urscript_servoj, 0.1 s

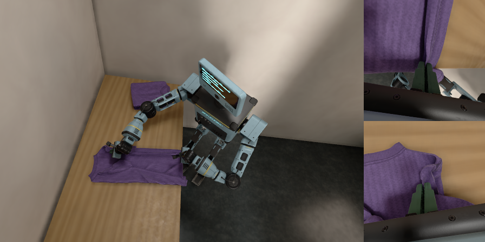R joints 93 30 -78 51 39 -85 -106, 663 -428 38, 15 -57 -81, -76 -59 27, 3. L joints 78 20 -80 107 77 -73 30, 331 -55 34, -28 -43 -86, -69 -53 49, 3. Torso joints 427. Base. Camera 1033 242 1436, -54 -28 -80, -63 76 16
servoj([1.6176, 0.5177, -1.3657, 0.8923, 0.6821, -1.4777, -1.8459]) # right
rq_move(248) # right
servoj([1.3644, 0.3414, -1.3894, 1.8646, 1.3454, -1.2777, 0.5313]) # left
rq_move(249) # left
set_torso([0.427])
set_base([0.000, 0.000, 0.0000])

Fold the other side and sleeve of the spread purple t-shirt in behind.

servoj([1.6188, 0.4764, -1.3827, 0.8256, 0.6724, -1.4761, -1.8770]) # right
rq_move(255) # right
servoj([1.3474, 0.3455, -1.3848, 1.8373, 1.3675, -1.2656, 0.4955]) # left
rq_move(255) # left
set_base([0.000, 0.000, -0.0001])
